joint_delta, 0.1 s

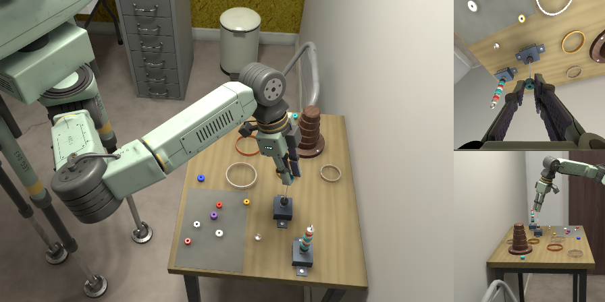R joints 40 108 -74 105 -86 91 -118, 745 137 158, 34 4 -94, -11 99 0, 18. Torso joints 573. Base. Camera 911 -391 875, -34 54 -77, 84 54 1

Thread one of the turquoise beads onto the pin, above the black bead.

R501496495505495496504496
